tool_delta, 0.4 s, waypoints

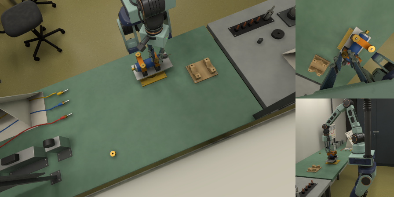R -27 640 443, 0 100 0, -94 0 35, 24. Base. Camera 789, -10 93 36, 99 11 0

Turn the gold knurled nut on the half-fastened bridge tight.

R500500500500500604476 B500500500
